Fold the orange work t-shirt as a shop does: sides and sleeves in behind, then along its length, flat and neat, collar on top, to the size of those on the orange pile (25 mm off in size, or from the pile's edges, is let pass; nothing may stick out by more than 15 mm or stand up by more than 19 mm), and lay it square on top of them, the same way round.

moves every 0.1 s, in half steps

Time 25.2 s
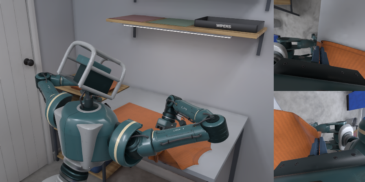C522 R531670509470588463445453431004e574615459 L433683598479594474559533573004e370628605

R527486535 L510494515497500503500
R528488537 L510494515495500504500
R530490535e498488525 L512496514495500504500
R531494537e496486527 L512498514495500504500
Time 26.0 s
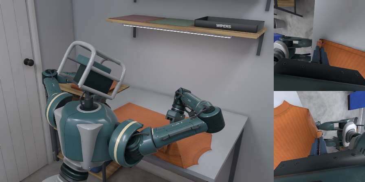C522 R543668525470588463445452431004e573613471 L438682605474591468558541571004e379624609

R527518535 L510508515495500504500
R525522533 L510510515
R527526532 L512510514497500503500
R526528531 L510510512495500504500
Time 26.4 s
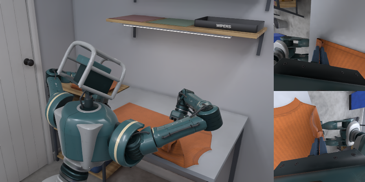C522 R549672533470588463445453431004e574615478 L441684608472590466557544570004e383624611

R524528529 L510512512495500504500
R523532528 L510514512495500504500
R522534526e498510528 L509514511495500504500
R518538524e498512528 L506514510495500504500
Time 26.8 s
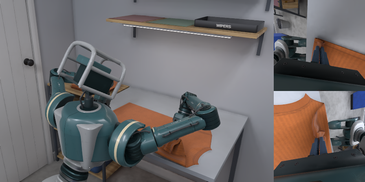C522 R554679539470588463445452431004e573618485 L443687610469588462555548568004e388624613

R516538523e499516524 L506514510497500503500
R515540518e500518521 L508516509497500503500
R513542515 L506516508497500503500
R510536512 L504514505497500503500
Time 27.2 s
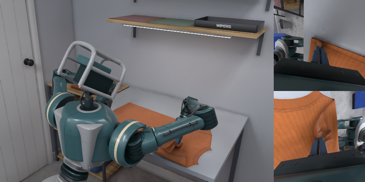C522 R557688543470588463445453431004e573622490 L444690612468586460554551567004e392625614

R506524508 L504510505
R503512503 L501504502498500501500
L500502500e506494500
hold
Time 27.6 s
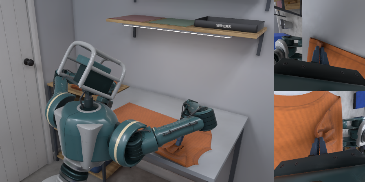C522 R558691544470588464445453431004e573624491 L445692613467585459553553566004e394625615

hold
hold
hold
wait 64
R500500500500502500522 L500498500500500500522
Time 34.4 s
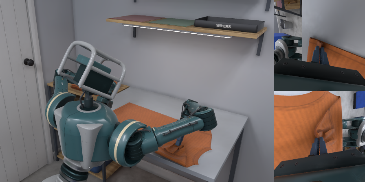C522 R558691544470588464445453431004e573624491 L445692613467585459554553566004e394625615

R501498502 L501498502
R503498503 L506498508502500499500
R504496505 L510500515503502497500
R506492508500500497500 L518498524506502495500
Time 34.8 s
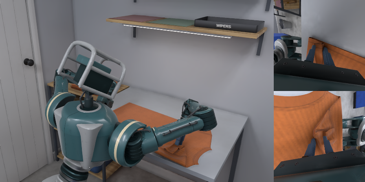C522 R559690545470588464444453432026e573624491 L446691615468586460554551566026e395625615

R510486512503500495500 L524496529509500492500
R515478518509500492500 L528494534512500490500
R518474521512500490504 L528492534515500487505
R519472523514500488500 L527490532517500486500
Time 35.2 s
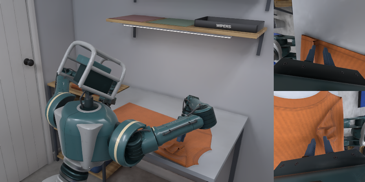C522 R562686548475592469442460429030e573621491 L451690621474591468558541570030e397624615

R519470523514500488505 L524486532517500486505
R519470523515500487500 L523482530517500486500
R521472525517500486504 L522478526517500486504
R521472525515500487500 L519472523517500489500e495482494
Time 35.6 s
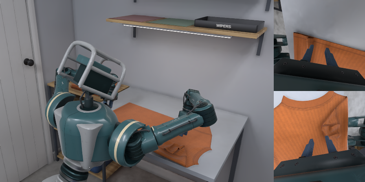C522 R566680553484597480439474425039e572618490 L457686628484597480561526575039e396622614

R519472526515500490503 L518468521515500490503e494480492
R519472526515500490500 L518468521514500488500
R519474523514500488500 L515468518512500490500
R515478518511500491500 L512472514511500491500
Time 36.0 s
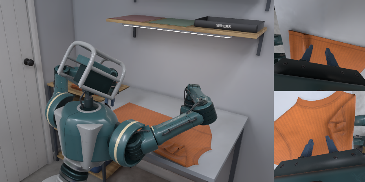C522 R570674559492599490437487423042e571615489 L460679632492599490563513577042e394619613

R512484514506500495500e494486502 L509480511508500494500
R506492508503500497500 L504490507
hold
hold
